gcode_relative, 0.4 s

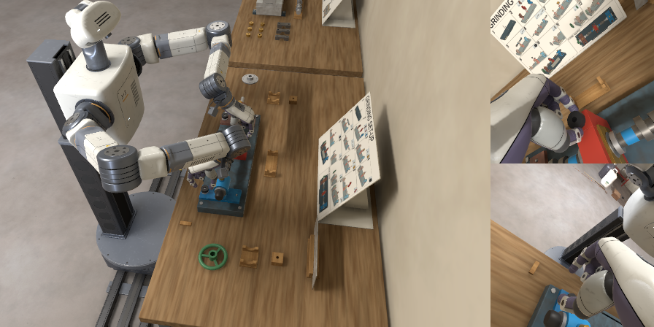R 447 -280 182, 0 0 -100, -100 1 0, 22, tips 15 21 124, 15 72 125, 6 44 74, -10 40 66, -21 39 60. L 534 -1 154, 0 0 -100, -100 0 0, 11, tips 11 -28 124, 18 -63 125, 6 -44 69, -10 -42 62, -21 -41 56. Base. Camera 691 -1043 1145, -10 67 -74, 99 14 0

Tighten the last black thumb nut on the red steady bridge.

T1 G91 G1 X0.0 Y0.0 Z0.0 A0.0 B0.0 C0.0 S21.5
T2 G91 G1 X0.0 Y0.0 Z0.0 A0.0 B0.0 C0.0 S0.0
T2 M100 (thumb) -2.1 -3.7 0.0
T2 M100 (index) 1.6 3.0 0.0
